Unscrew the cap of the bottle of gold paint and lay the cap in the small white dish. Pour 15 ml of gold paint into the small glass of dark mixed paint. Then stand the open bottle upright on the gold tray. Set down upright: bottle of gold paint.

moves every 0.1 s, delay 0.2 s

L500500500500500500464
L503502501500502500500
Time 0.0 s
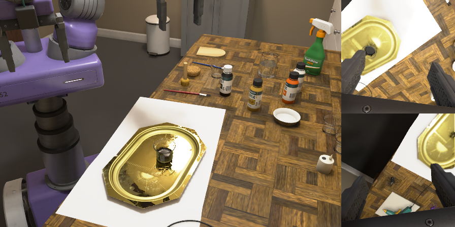C534 R434570396500600500591500541094e371496433 L508571458500600500591500541094e460491511

L507505503500504500500
L516510506500509500500
L526516509500515500500
L535521511500519500500
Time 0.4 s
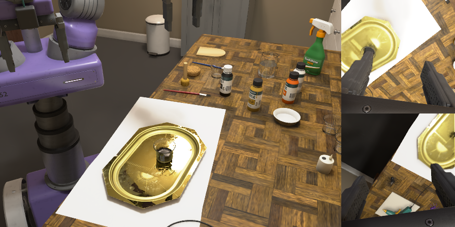C534 R434570396500600500591500541094e371496433 L510573459500600500593500537065e461491511

L541525513500523500500
L544527515500525500500
L544528516500525499500
L544527516500525499500
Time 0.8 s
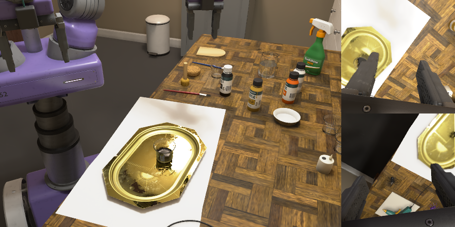C534 R434570396500600500591500541094e371496433 L526583464499600500600501506058e469495505

L544527515500525500500
L544527514500525500500
L544527514500526499500
L544527515499526499500
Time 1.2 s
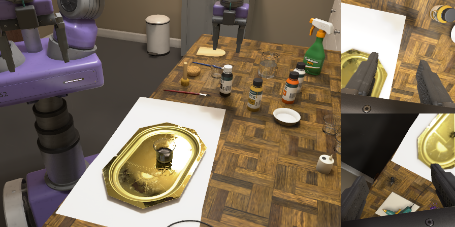C534 R434570396500600500591500541094e371496433 L546595471499600500595501469058e482504499

L544527515499525499500
L541526514500523499500
L536523511500521499500
L527516508500516500500
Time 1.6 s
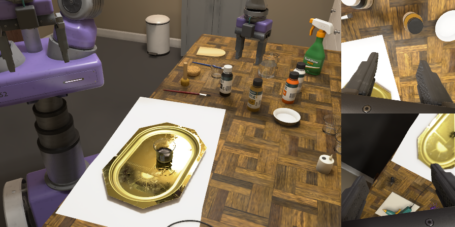C534 R434570396500600500591500541094e371496433 L565607478500600500576500436058e496520497

L518510506500510500500
L509505503500505499500
L503502500500502499500
hold
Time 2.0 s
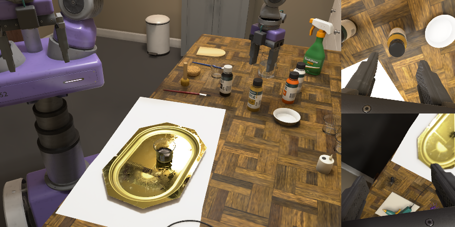C534 R435570396500600500591500541094e371496433 L576614482499600500561500421058e505535497

hold
L500500500
L499505501
L499511501
L498520501
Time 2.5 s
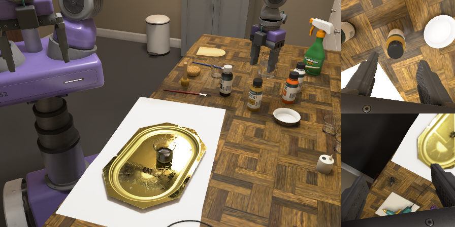C534 R434570396500600500591500541094e371496433 L576614481500600500560500420058e505536497

L497526501
L498525501
L499520501
L500513500
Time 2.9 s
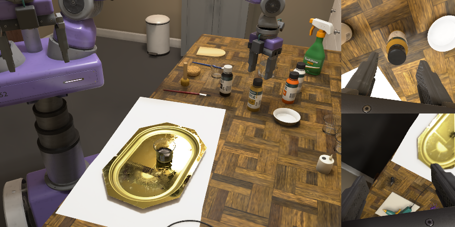C534 R434570396500600500591500541094e371496433 L575622482500600500561500420058e506538497

L500508500
L500503500
L500501500
hold
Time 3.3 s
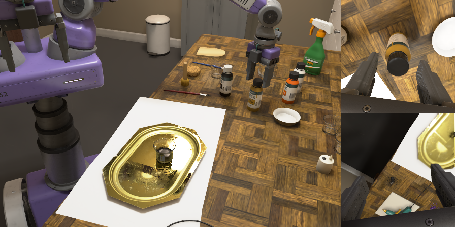C534 R434570396500600500591500541094e371496433 L575628482500600500561500420058e507541497

L500500500500500500460
L500500500500500500460
L500500500500500500460
hold
L500500500500500500460
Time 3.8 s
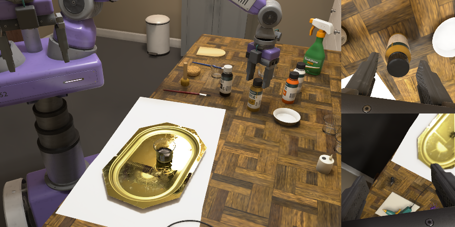C534 R434570396500600500591500541094e371496433 L575629482500600500561500420057e507542497

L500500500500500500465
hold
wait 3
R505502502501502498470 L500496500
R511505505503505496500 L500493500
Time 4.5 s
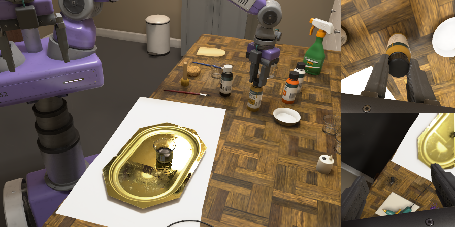C534 R434570396500600500591500541094e371496433 L575629482500600500561500420029e507542497

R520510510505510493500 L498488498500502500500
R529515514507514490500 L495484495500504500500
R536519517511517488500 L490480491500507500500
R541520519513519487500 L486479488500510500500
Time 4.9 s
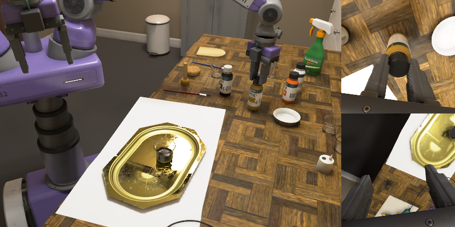C534 R440572399506600504594493533071e372497432 L575626482500600500560500420029e507540497

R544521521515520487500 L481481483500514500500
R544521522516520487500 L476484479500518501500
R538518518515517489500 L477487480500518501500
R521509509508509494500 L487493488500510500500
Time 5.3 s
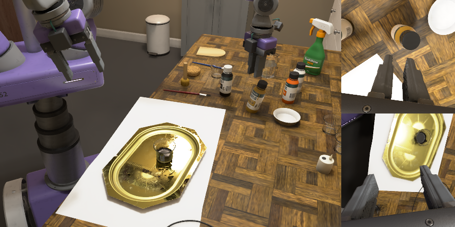C534 R457581407527595518596472503064e378501429 L569617476500600500547500412012e502530497

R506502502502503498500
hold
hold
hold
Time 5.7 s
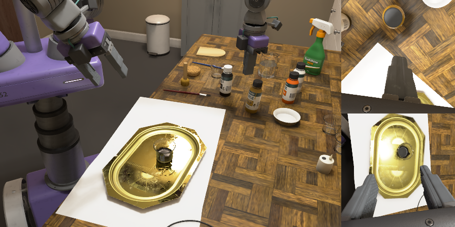C534 R467586412540588525592464483064e381504426 L563614471500600500531500405000e499524496

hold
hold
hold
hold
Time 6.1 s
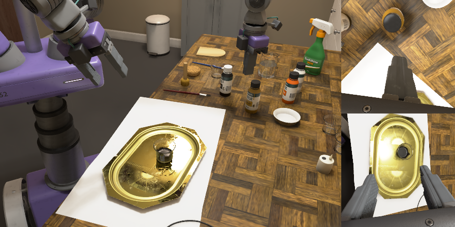C534 R467586412540588525592463483064e381504426 L563614471500600500532500405000e499524496

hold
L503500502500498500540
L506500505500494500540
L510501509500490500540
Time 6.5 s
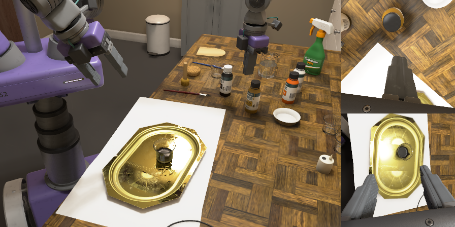C534 R467586412540588525592463483064e381504426 L563614471500600500532500405000e499524496

L515502513500486500540
L517503515500484500540
L516502514500485500540
L512501510500489500529
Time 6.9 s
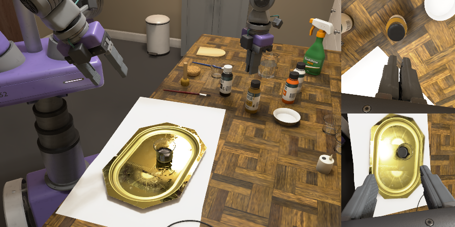C534 R467586412540588525592463483064e381504426 L567614475500600500545500411015e501527496

L508501506500493500500
L504500503
L501500501500499500500
hold
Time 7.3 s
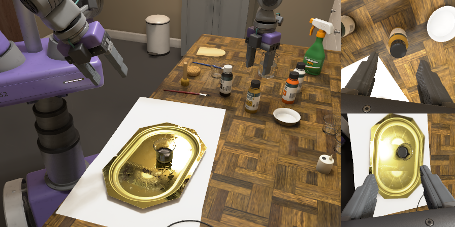C534 R467586412540588525592463483064e381504426 L573615479500600500560500420058e504532497

hold
L500505500
L500511500
L499519500
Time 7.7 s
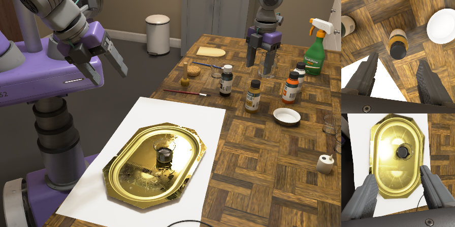C534 R467586412540588525592463483064e381504426 L573615480500600500561500421058e504533497

L500523499
L500522500
L500519500
L500513500
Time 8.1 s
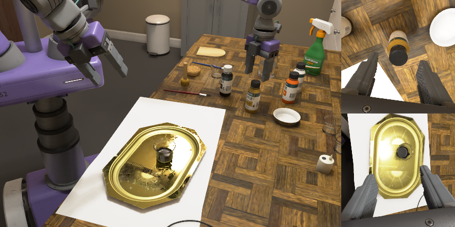C534 R467586412540588525592463483064e381504426 L573622479500600500561500420058e505536496

L500507500
L500502500
hold
hold
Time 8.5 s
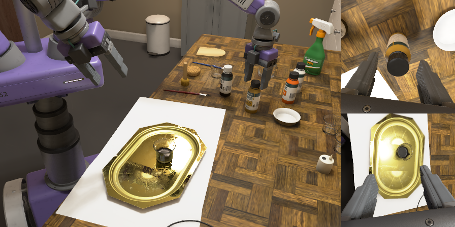C534 R467586412540588525592463483064e381504426 L573628479500600500561500420058e506539496

L500500500500500500460
L500500500500500500460
L500500500500500500460
hold
L500500500500500500460
L500500500500500500465
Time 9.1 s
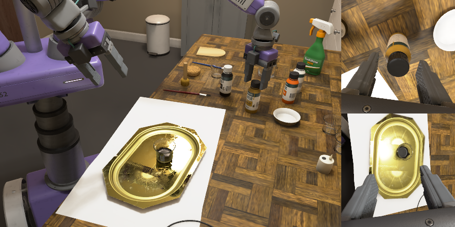C534 R467586412540588525592463483064e381504426 L573629479500600500561500420050e506539496

hold
hold
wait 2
R504502502502502499500 L500495500
R510504505504504498500 L499488499500501500500
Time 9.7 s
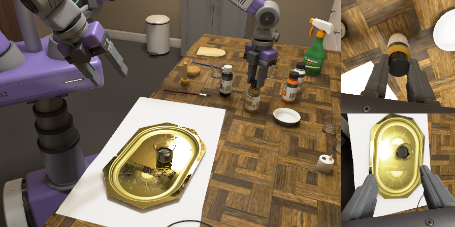C534 R467586412540588525592463483064e381504426 L573629479500600500561500420029e506539496

R518508509508507496500 L494481495500505500500
R526512512512511493500 L487476489500510500500
R534516515516514492500 L479474481500516500500
R539517517519515492500 L472475475500523500500
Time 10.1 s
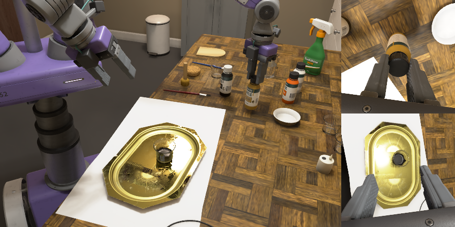C534 R473589415546584529588461472064e383506424 L571623478500600500556500417029e505536496

R540517518521514491500 L467478471500527500500
R540517519522514491500 L464480469500529500500
R540517519522513492500 L462480467500530501500
R541517519523512493500 L463480467500530501500
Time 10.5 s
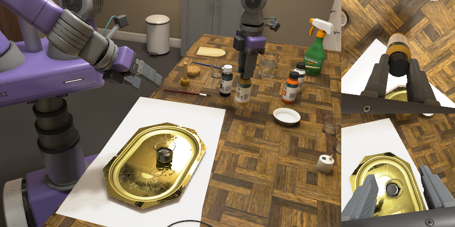C534 R490596422563567540574464443064e390517416 L558612467500600500523500403029e498522496

R541517518524511493500 L463481468500530500500
R539516517524509493500 L463482468500529500500
R534514515522507494500 L467484471500526500500
R529512513519506495500 L473486476500522501500
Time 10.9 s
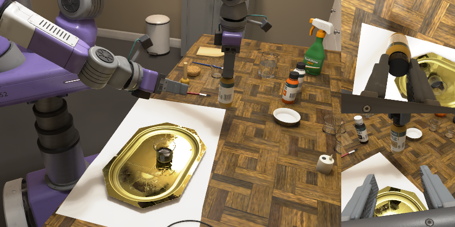C534 R508604431576544547559482422064e397538408 L541604452501600500477500403029e490512495

R520508509513504496500 L481490484500515501500
R512505506508502498500 L489494491500509500500
R505502502504501499500 L494497495
R502500501
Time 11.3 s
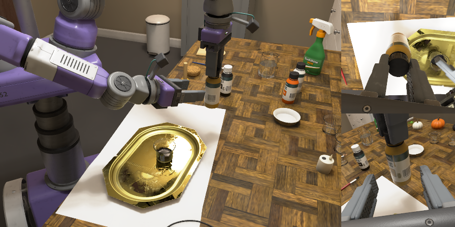C534 R519608436582528550553499415064e404557407 L531599443500600500450500413029e486508493

hold
hold
R505502504
R512504508
R521506513
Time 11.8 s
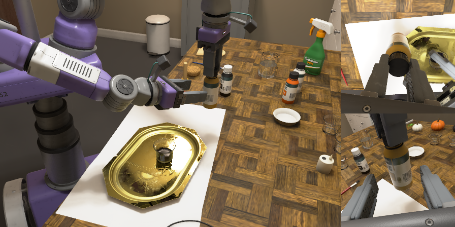C534 R520609436582526551552500415064e405559408 L530598442500600500448500414029e485507493

R527508516
R526508515
R522507513
R516505509
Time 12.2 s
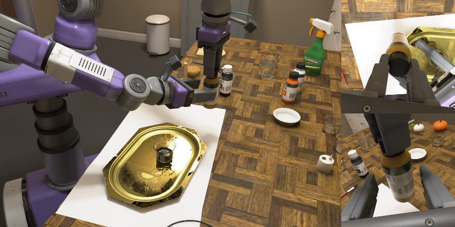C534 R530612442582526551553500415064e415565418 L530598442500600500449500414029e485507493

R509503506
R504501502
hold
hold
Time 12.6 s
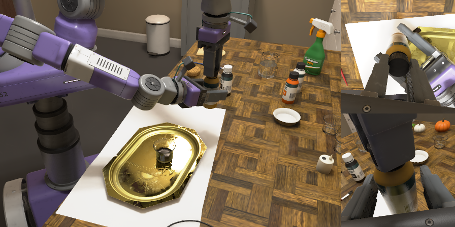C534 R536614446582526551553500415064e419568424 L530598442500600500449500414029e485507493

R500500500500500500493
hold
hold
R500500500500500500493
hold
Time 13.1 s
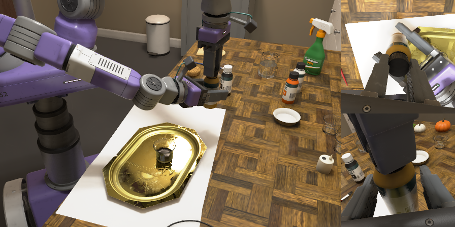C534 R536614446582526551553500415057e420569424 L530598442500600500449500414029e485507493

R499500500500500500493
hold
R500499500500500500493
hold
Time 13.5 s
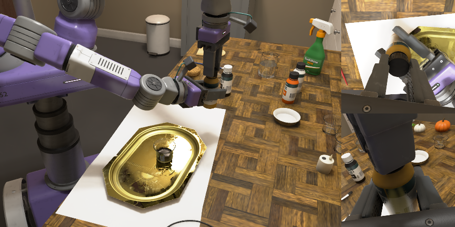C534 R536614446582526551553500415046e419569424 L530598442500600500449500414029e485507493

hold
R500500500500500499504
hold
hold
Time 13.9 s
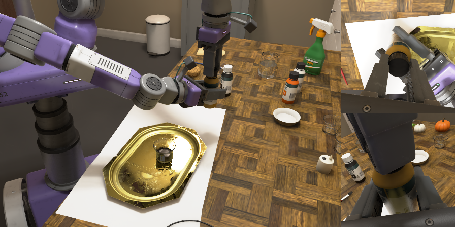C534 R536614446582526551553500415046e420569424 L530598442500600500449500414029e485508493

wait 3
L501499500500488500500
L501499500500474500500
L501499500499460500500
L501499500500451499500
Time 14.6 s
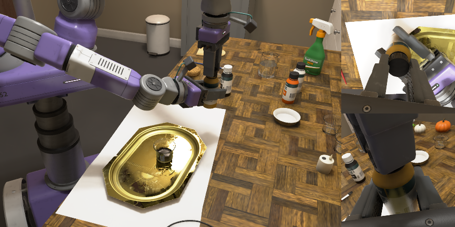C534 R536614446582526552553500415046e420569425 L530598442500600501453500411029e485507493

L501499499500448499500
L501500499500448500500
L501499500500449500500
L500499501500450500500
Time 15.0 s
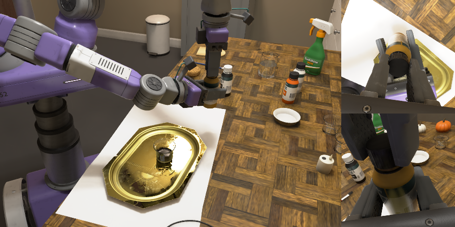C534 R536614446582526551553500415046e420569424 L530598442500600500519500402029e484506491

L500499501500450500500
L500499500500450500500
L500499500500450500500
L500499501500450500500
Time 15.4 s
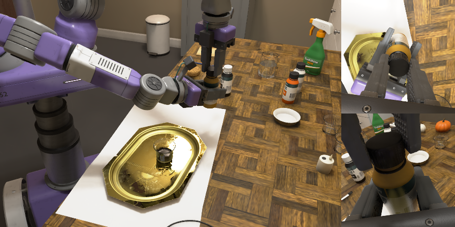C534 R536614446582526551553500415046e420569424 L530598442500600500582500442029e482505489

L500499501500450501500
L499499501500450501500
L499500501500450501500
L499500501500450501500
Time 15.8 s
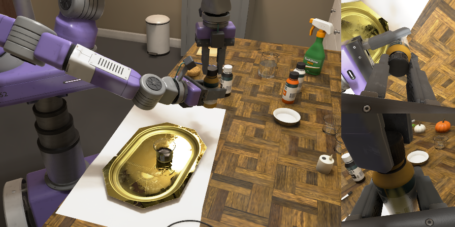C534 R536614446582526551553500415046e420569424 L530598442500600500599500515029e480505487

L499499500500450501500
L499499500500450501500
L499499500500450501500
L499499500500450501500
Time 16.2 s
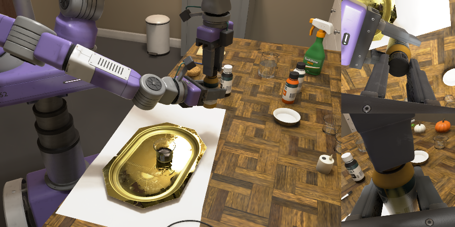C534 R536614446582526551553499415046e419569424 L530598442501600500561500579029e478504484

R500500500 L499499500500450501500
L498499500500450501500
L499499500500450500500
L499499500500450500500
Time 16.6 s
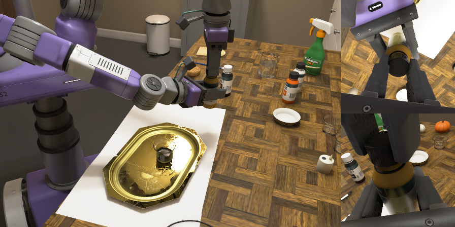C534 R536614446582526551553500415046e419569424 L530598442500600500480500598029e476504480

L499499500499450501500
L499499500499450500500
L499499500500450500500
L499499499500454500500
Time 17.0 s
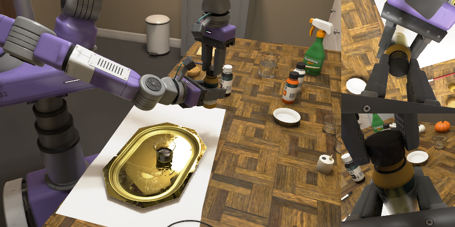C534 R536614446582526551553500415046e419569424 L530598442500600500423500564029e474503477

L500497500500472500500
L500495500500490500500
hold
L500499500
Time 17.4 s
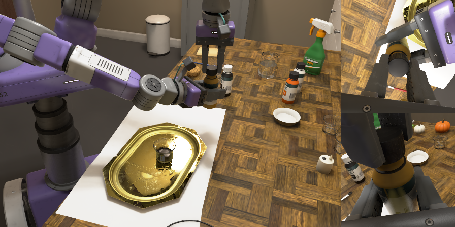C534 R536614446582525551552500415046e419569424 L530597442500600500400500507029e472503474

hold
hold
L500497500
L501493500
L504489501499503499500
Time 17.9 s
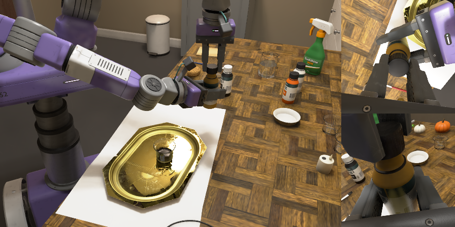C534 R536614446582525551552500415046e419569424 L530596442500600500400500505029e471503474

L509487503499506498500
R499500500 L517487506500512497500
R498501499 L527490509500518495500
R492503496500501501500 L537499512500525492500
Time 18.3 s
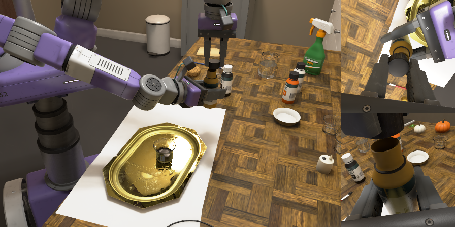C534 R536614446582526551553500415046e419569424 L532592443502600499401502510029e471502476

R484506495501501502500 L542508513500530490500
R474510492503501503500 L544514513501531489500
R467513490506501505500 L544519514502532488500
R463514489508501509500 L544522514504532488500
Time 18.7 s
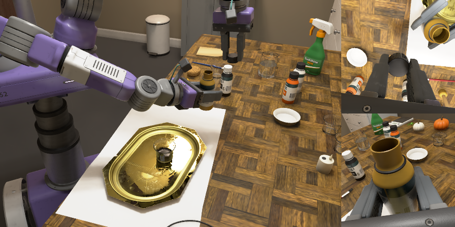C534 R532615445583527550551501414046e416568420 L547591448512599497411512545029e477505478

R464514490510501511500 L544523514505531487500
R467513491512501513500 L543524514506531487500
R470513492513501514500 L543523513507531487500
R474511493513501514500 L543523513509531487500
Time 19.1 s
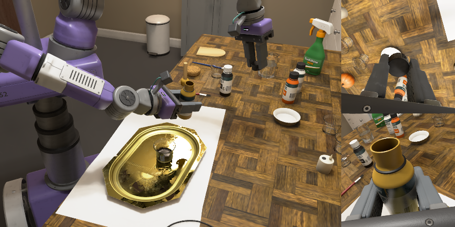C534 R517621440580530551548517414046e406565408 L566600454527596493445521581029e486512480

R476510494512501513500 L543523513510530486500
R478508495512501513500 L541524513510528487500
R480508496513500514500 L537526512510525488500
R481507496512500514500 L529529509508519490500
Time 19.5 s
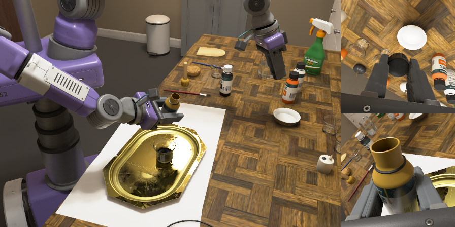C534 R505626437575536556541542419046e402560405 L585610460541590489492515599029e497524484

R482507496512500513500 L521532506506513492500
R483508496512500512500 L511535503503508495500
R485510497511500512500 L504537500501504498500
R489511498508500510500 L501534499
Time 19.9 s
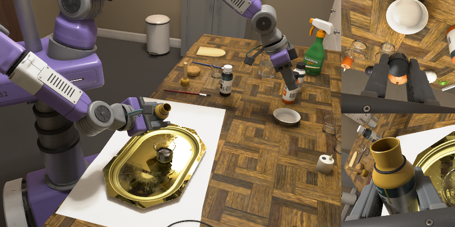C534 R496630435567539563529564429046e401556405 L599623464551585487523501597029e505538488

R492512498506500507500 L500529500
R495511499 L499520500
R498509500501500501500 L499511500
L500504500
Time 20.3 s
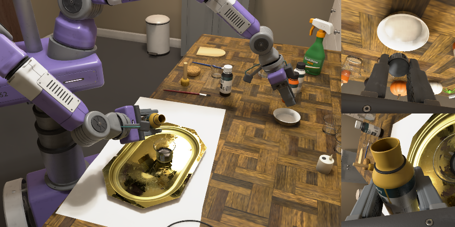C534 R491635434561540568518577439046e403559406 L600638464552584486526500596029e508548488

R500501500
hold
hold
hold
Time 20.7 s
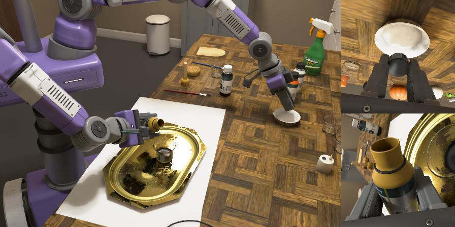C534 R490637434561540569517578439046e403561406 L600641464552584486526500596029e508550488

hold
hold
hold
hold
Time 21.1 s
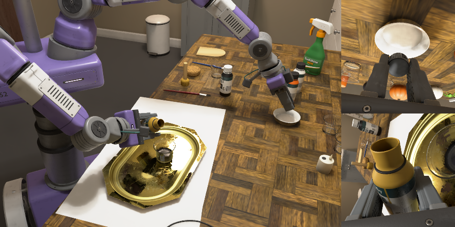C534 R490637434561540568517578439046e403561406 L600641464552584486526500596029e508550488

hold
hold
hold
L500504500
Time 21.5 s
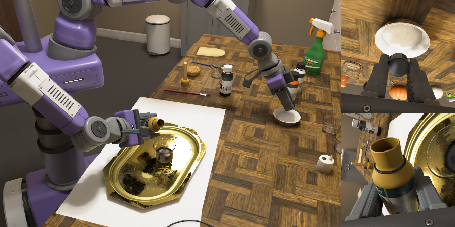C534 R490637434561540569517578439046e403561406 L600641464552584486526500596029e508550488

L500509501
L500514501
L500517501
L499517501
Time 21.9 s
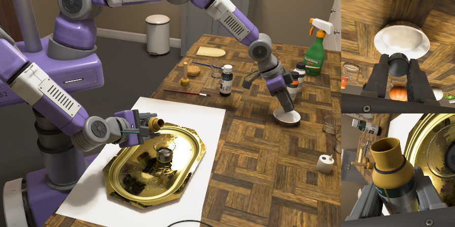C534 R490637434561540568517577439046e403561406 L600643465552584486526500596029e509552488

L500513500
L500509500
L500505500500500500510
L500502500500500500507
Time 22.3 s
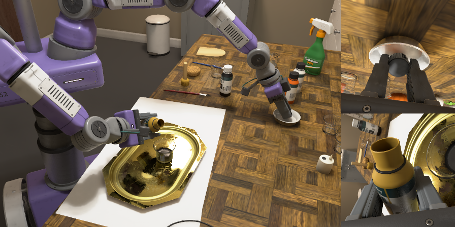C534 R490637434561540568517577439046e403561406 L600650465552584486526500596029e509557488

hold
hold
hold
hold
